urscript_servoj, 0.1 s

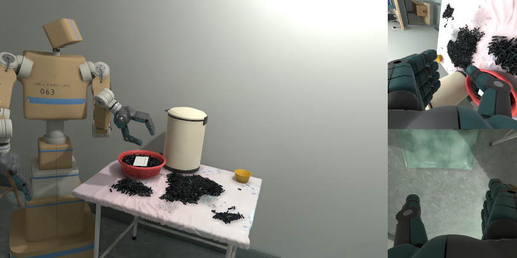R joints 51 13 56 15 -104 -83, 661 -242 807, 0 0 -100, 0 100 0, 156, tips 0 -96 181, 43 93 184, 14 93 184, -14 93 184, -43 93 184. L joints 32 0 112 -53 -113 43, 550 365 994, 30 72 -63, -24 -58 -78, 66, tips 0 47 180, 43 -45 184, 14 -45 184, -14 -45 184, -43 -45 184. Torso joints 482. Camera 1938 -163 1472, -83 48 -27, 47 87 13
servoj([0.8891, 0.2293, 0.9790, 0.2578, -1.8138, -1.4430]) # right
rq_move(0) # right
set_thumb([0.000, -0.096, 0.181]) # right
set_index([0.043, 0.093, 0.184]) # right
set_middle([0.014, 0.093, 0.184]) # right
set_ring([-0.014, 0.093, 0.184]) # right
set_little([-0.043, 0.093, 0.184]) # right
servoj([0.5592, -0.0055, 1.9461, -0.9278, -1.9680, 0.7504]) # left
rq_move(147) # left
set_thumb([0.000, 0.047, 0.180]) # left
set_index([0.043, -0.045, 0.184]) # left
set_middle([0.014, -0.045, 0.184]) # left
set_ring([-0.014, -0.045, 0.184]) # left
set_little([-0.043, -0.045, 0.184]) # left
set_torso([0.482])

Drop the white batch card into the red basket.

servoj([0.8880, 0.2298, 0.9819, 0.2590, -1.8160, -1.4426]) # right
servoj([0.5799, 0.0044, 1.9358, -0.9109, -1.9635, 0.7490]) # left
rq_move(146) # left
set_thumb([0.000, 0.048, 0.180]) # left
